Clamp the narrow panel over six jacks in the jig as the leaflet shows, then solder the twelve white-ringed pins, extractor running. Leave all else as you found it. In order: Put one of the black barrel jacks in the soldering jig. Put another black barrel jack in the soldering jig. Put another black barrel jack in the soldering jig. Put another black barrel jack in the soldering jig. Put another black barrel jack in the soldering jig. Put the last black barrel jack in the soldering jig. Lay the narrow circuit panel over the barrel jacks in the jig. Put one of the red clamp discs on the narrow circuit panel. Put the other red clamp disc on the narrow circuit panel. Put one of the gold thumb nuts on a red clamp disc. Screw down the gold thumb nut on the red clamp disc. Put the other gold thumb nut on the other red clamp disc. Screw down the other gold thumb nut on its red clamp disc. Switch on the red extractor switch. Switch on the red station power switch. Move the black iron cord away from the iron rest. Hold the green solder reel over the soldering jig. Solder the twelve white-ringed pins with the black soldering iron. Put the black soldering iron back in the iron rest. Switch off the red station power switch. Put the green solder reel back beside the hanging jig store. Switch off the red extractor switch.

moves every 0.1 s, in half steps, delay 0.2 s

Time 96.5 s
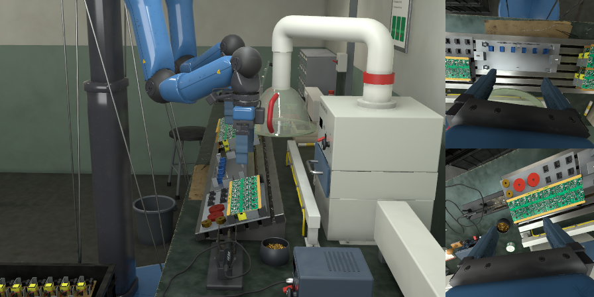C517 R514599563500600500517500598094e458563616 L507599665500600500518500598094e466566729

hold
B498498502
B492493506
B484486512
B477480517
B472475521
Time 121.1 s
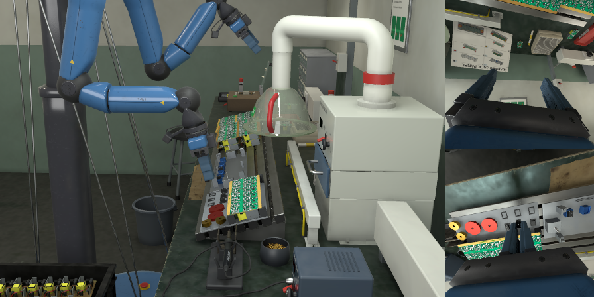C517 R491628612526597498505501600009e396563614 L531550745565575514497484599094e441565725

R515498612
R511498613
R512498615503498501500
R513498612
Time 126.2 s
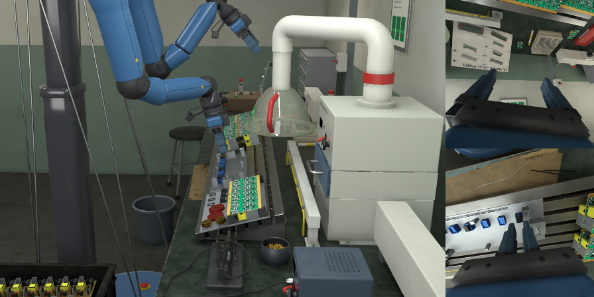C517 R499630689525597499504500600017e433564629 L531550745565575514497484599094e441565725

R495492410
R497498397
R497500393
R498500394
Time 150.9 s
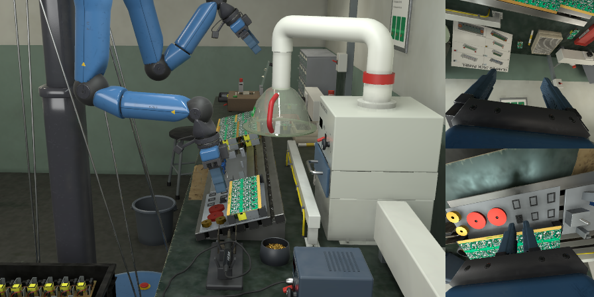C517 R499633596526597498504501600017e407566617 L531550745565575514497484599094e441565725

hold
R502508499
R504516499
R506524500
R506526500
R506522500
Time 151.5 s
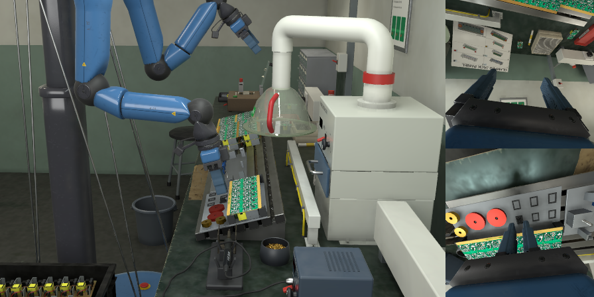C517 R500636595526597498504501600017e409566616 L531550745565575514497484599094e441565725

R504514499
R500506500
hold
hold
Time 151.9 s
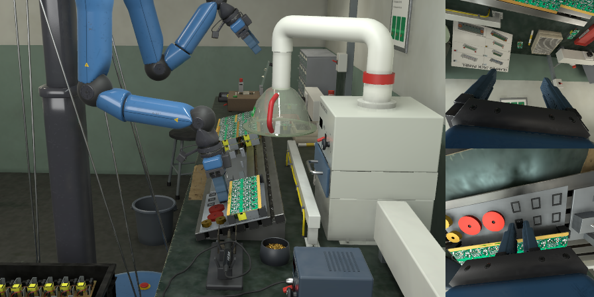C517 R501640595526597498504501600017e410566616 L531550745565575514497484599094e441565725

hold
R500500500502500499490
hold
hold
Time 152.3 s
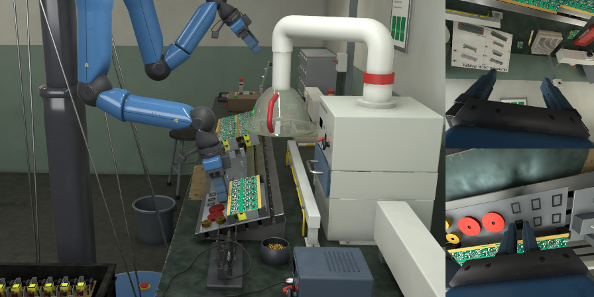C517 R501640595526597499504500600017e410566616 L531550745565575514497484599094e441565725

hold
hold
hold
R498492501
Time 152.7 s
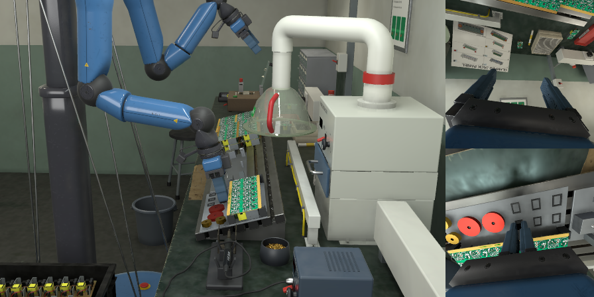C517 R501640595526596499504500600009e410566616 L531550745565575514497484599094e441565725

R496478499500500500497
R488458502
R484440508
R484444527
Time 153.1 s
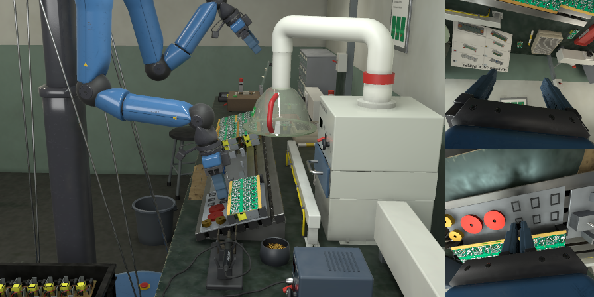C517 R499635596526596499504500600009e408566617 L531550745565575514497484599094e441565725

R489464553
R496482576
R500494594
R501500602
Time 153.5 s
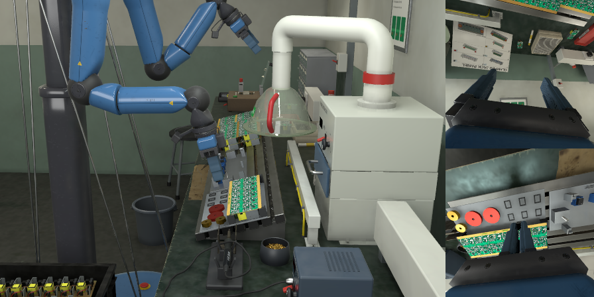C517 R497626606526596499504500600009e402565615 L531550745565575514497484599094e441565725

R501502604
R501502604
R500500604503500501500
R500500604
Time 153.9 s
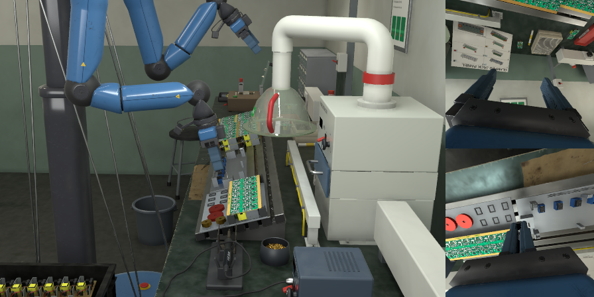C517 R497627631526596498504501600009e404565609 L531550745565575514497484599094e441565725

R502500606
R501502604
R501502602
R501506596
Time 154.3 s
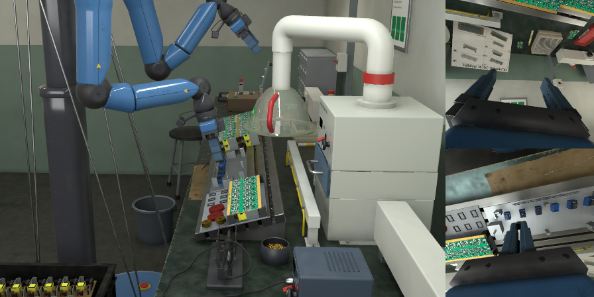C517 R496627654526597499504500600009e414566610 L531550745565575514497484599094e441565725

R503512580
R506518553
R505522526
R503518508
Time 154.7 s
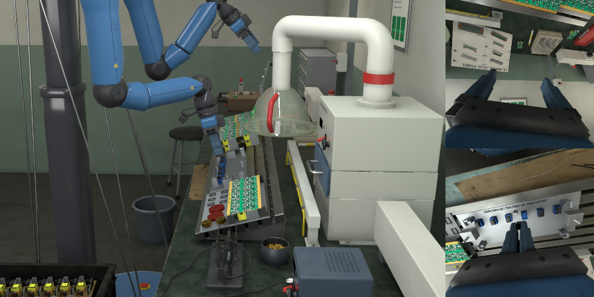C517 R497629668526597499504500600009e422566616 L531550745565575514497484599094e441565725

hold
R502500499
hold
hold
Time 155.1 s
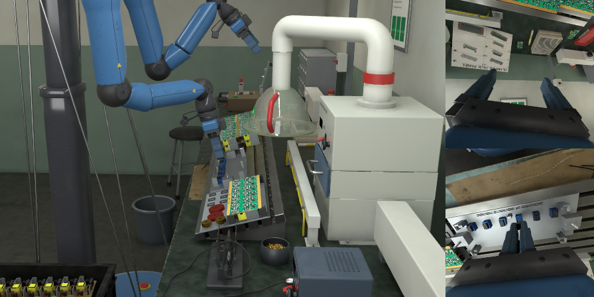C517 R497632669526597499504500600009e423566617 L531550745565575514497484599094e441565725

hold
hold
hold
R502506499
R504514499
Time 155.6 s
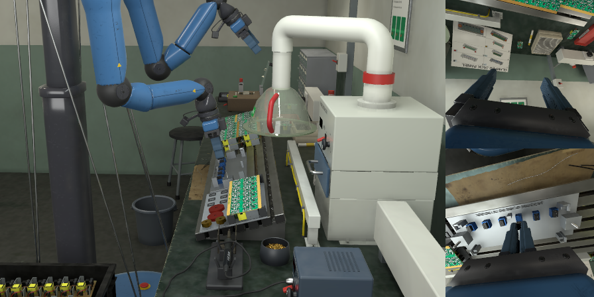C517 R498632669526597499504500600009e423566617 L531550745565575514497484599094e441565725

R506522500
R506524500
R504520501
R502514499
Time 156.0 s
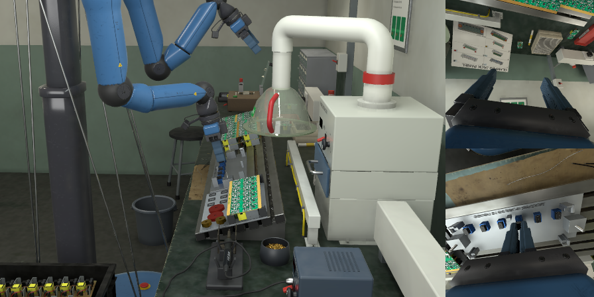C517 R499636669526597499504500600009e424566618 L531550745565575514497484599094e441565725

R502508499
R502506499
R502506499
hold
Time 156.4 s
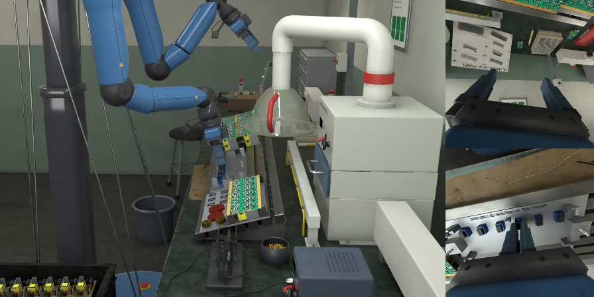C517 R499638669526597499504500600009e425566618 L531549745565575514497484599094e441565725

hold
hold
R500500500
hold
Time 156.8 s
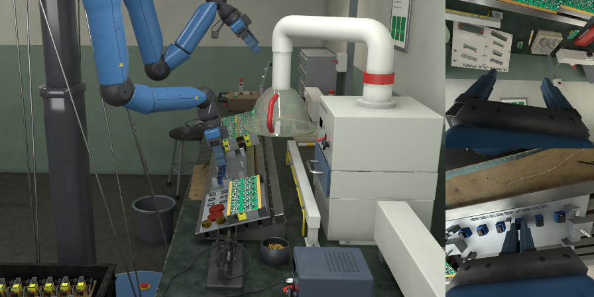C517 R499638669526597499504500600009e425566618 L531550745565575514497484599094e441565725

hold
hold
R500500500500500500505
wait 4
R498492501
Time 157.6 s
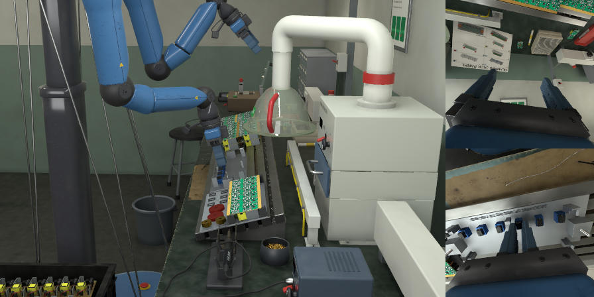C517 R499638669526597499504500600014e425566618 L531550745565575514497484599094e441565725

R496484501
R494480500
R496482499
R497490499
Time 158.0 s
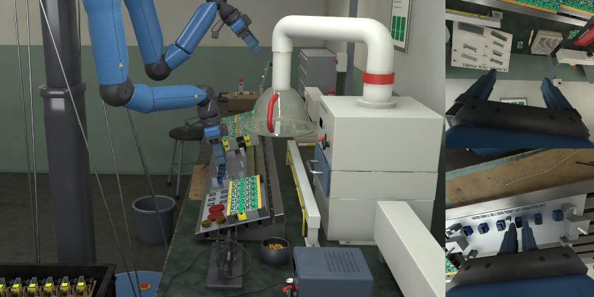C517 R498635669526597499504500600014e424566617 L531550745565575514497484599094e441565725

R498496501
hold
hold
R497484499500500500540
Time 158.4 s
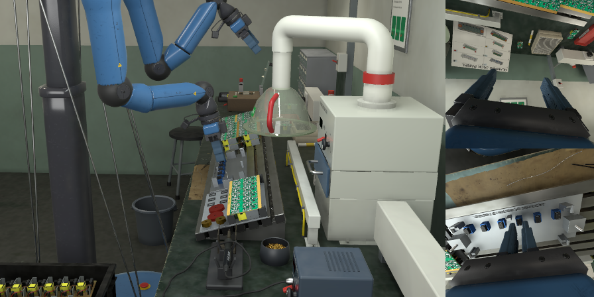C517 R498634669526597499504500600014e424566617 L531550745565575514497484599094e441565725

R493466498498498501540
R491456486498492501540
R494456470496486501540
R501472449494476500540
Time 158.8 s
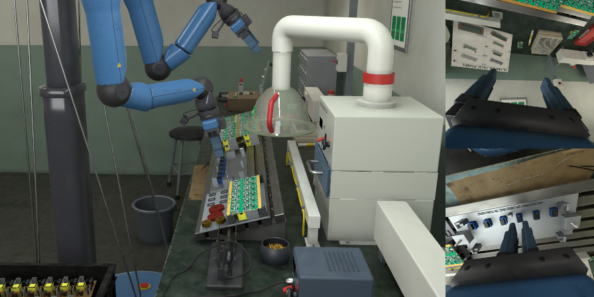C517 R497627667525597499500501600029e422566616 L531550745565575514497484599094e441565725

R508490435491468499540
R512498428490466502540
R513498425490464502529
R511498426489464500500
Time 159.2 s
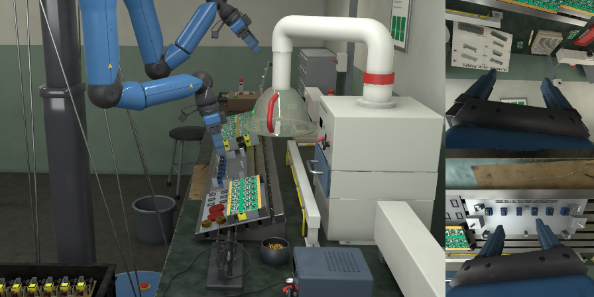C517 R498624655525597500480506598080e417566612 L531550745565575514497484599094e441565725

R512496428489464500500
R512496428489464500500
R513498425489464500500
R511498426489464500500
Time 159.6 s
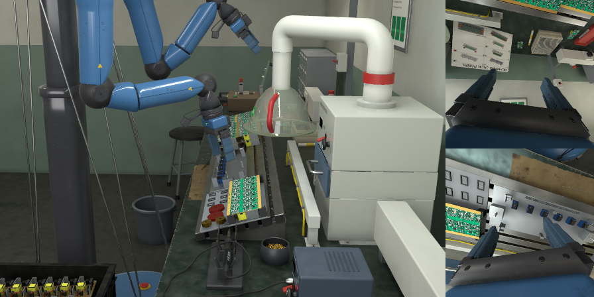C517 R502624637525597500450513586094e412566611 L531550745565575514497484599094e441565725

R511498426489464500500
R513498425489464500500
R514496427489464500500
R512496428489464500500
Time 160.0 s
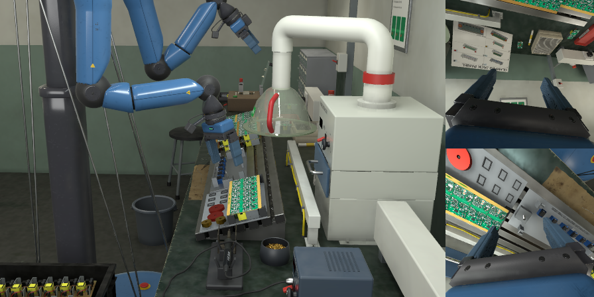C517 R504623622525597500431518570094e410566612 L531550745565575514497484599094e441565725

R512498428487464500500
R514498427487464500500
R513498425489464500500
R511498426489464500500
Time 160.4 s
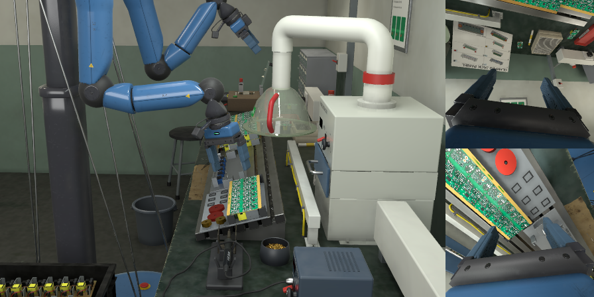C517 R507623606525597499415523547094e413566614 L531550745565575514497484599094e441565725

R512496428489464500500
R512496428490464502500
R512498432490466502500
R513508447492474501500
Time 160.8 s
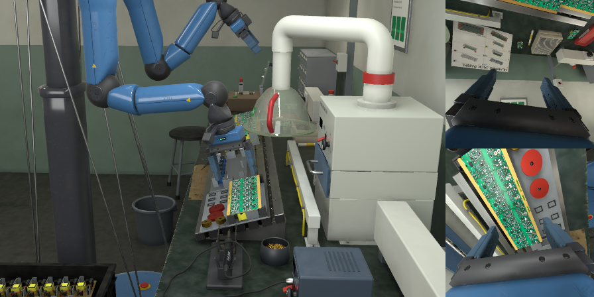C517 R510622590526597500405525520094e419566614 L531550745565575514497484599094e441565725

R511516460494480500500
R509522478496488499500
R506522494
R504512499
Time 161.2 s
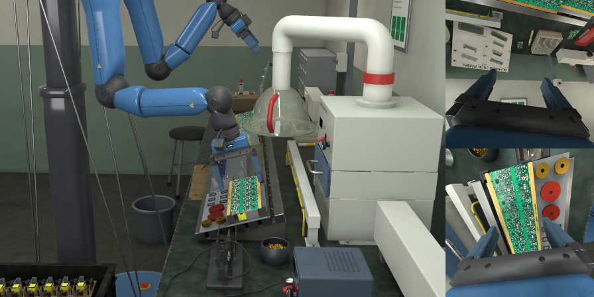C517 R513626581525597500403525504094e424566612 L531550745565575514497484599094e441565725

hold
R500500500
hold
hold
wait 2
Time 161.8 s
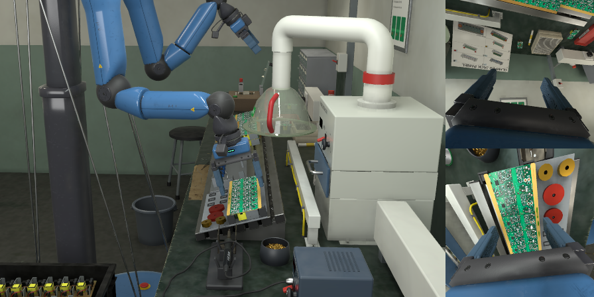C517 R513627581526597499403526504094e424566612 L531550745565575514497484599094e441565725

R500506500
R503512501499502498500
R506518500
R506524500
R506520500
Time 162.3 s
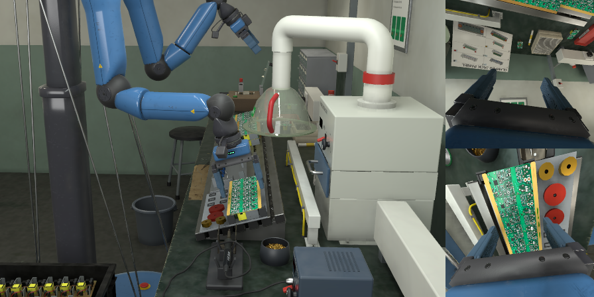C517 R514630581526596499404526505094e424566612 L531550745565575514497484599094e441565725

R503512501
hold
hold
R500500500
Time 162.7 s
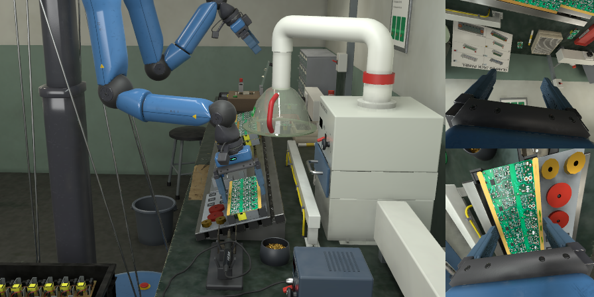C517 R514633581526596499404526505094e425566611 L531550745565575514497484599094e441565725

hold
R500500500500500500489
hold
hold
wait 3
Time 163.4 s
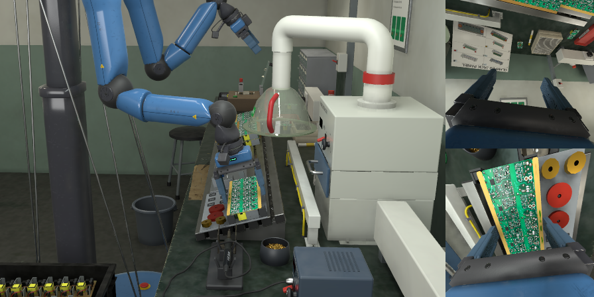C517 R515633581526596499404526505089e425566611 L531550745565575514497484599094e441565725

R500496500500500500493
R496484499
R492468501
R485446505
R477432513
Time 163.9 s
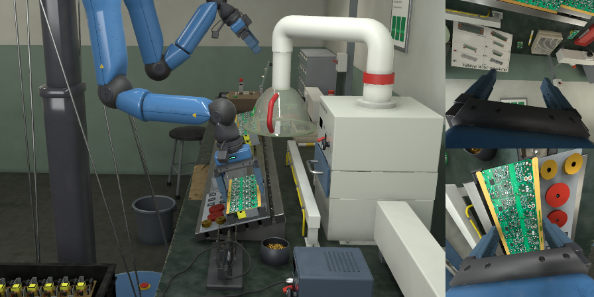C517 R514630581526597499404526505089e424566612 L532550745564575514497484599094e441565725

R474448535
R475474560
R476494581
R476506594
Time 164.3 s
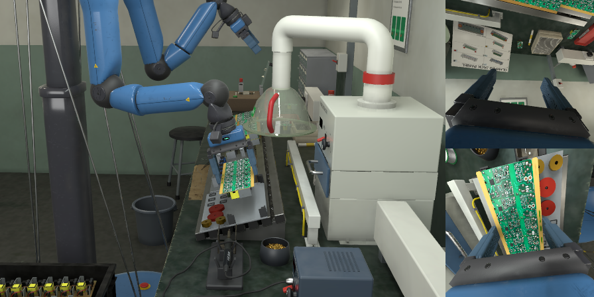C517 R508619588526597498404526505089e417566614 L531550745565575514497484599094e441565725

R476512598
R476512598
R479508599
R482508602
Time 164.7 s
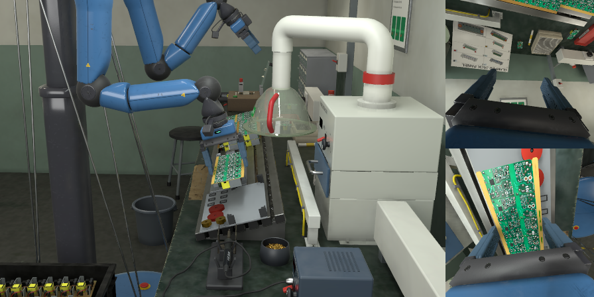C517 R503622609526597498404526505089e408566614 L531550745565575514497484599094e441565725

R491506603
R497504603
R503502603
R507502602
